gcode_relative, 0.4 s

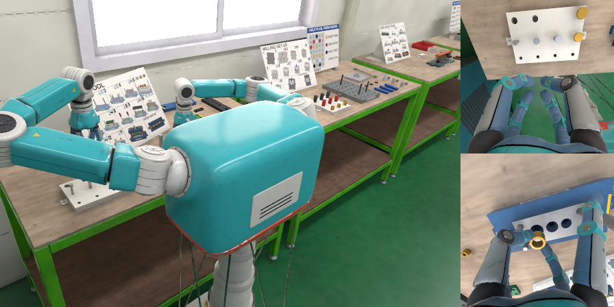R 458 -105 86, -1 0 -100, 88 48 -1, 18, tips 0 -15 123, 84 0 118, 0 16 123, -85 0 117. L 401 291 215, 1 0 -100, 65 -76 0, 19, tips 0 16 123, 16 0 123, 0 -16 123, -16 0 123. Base. Camera -568 603 801, 62 -58 -53, -65 -75 7

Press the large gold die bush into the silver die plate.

T1 G91 G1 X0.7 Y0.2 Z-5.6 A0.0 B0.0 C0.0 S2.9
T2 G91 G1 X0.0 Y0.0 Z0.0 A0.0 B0.0 C0.0 S18.2
